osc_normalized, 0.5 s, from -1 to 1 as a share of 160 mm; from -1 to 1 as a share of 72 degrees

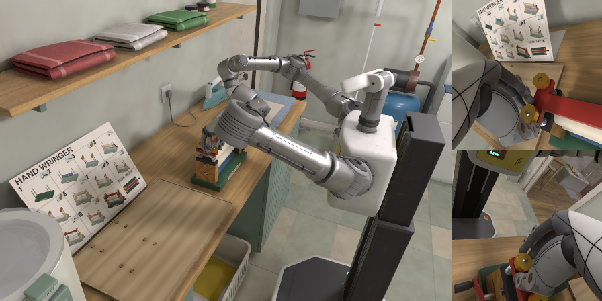R 558 -144 1055, 1 1 -100, -69 73 0, 30, tips 15 27 134, 25 74 136, 7 74 135, -11 43 71. L 575 105 1056, 0 -2 -100, -73 -69 1, 30, tips 15 -27 134, 25 -74 135, 7 -74 135, -11 -44 71. Base. Camera 164 1111 1747, 28 -79 -54, -93 -35 3

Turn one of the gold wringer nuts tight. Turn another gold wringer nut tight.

[-0.004, -0.002, 0.003, 0.002, 0.000, 0.091, 0.42, 0.000, 0.000, 0.000, 0.000, 0.000, 0.000, 0.000, 0.000, 0.000, 0.000, 0.000, 0.000, 0.000, 0.000, 0.003, 0.002, -0.003, 0.090, 0.41, 0.000, 0.000, 0.000, 0.000, 0.000, 0.000, 0.000, 0.000, 0.000, 0.000, 0.000, 0.000, 0.000, 0.000, 0.000]
